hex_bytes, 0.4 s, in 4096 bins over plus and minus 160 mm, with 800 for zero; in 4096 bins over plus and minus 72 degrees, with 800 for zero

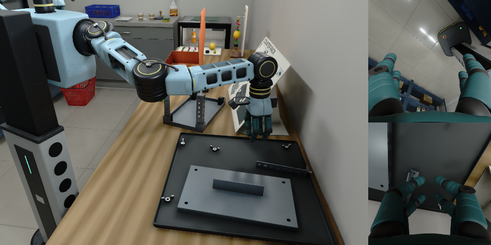R 228 453 733, 7 100 -3, -9 3 100, 15, tips 19 -16 131, 19 15 131, -19 15 131, -19 -15 131. L -584 230 1363, 0 100 0, 53 0 -85, 112, tips 19 66 131, 19 -66 131, -19 -66 131, -19 66 131. Base. Camera 1404, 0 49 87, 100 0 0

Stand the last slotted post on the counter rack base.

7545DB8AB7FE8029A2DDC8008008008008008008008008008008008007FF8067FE800800800000800800800800800800800800800800800800800800800
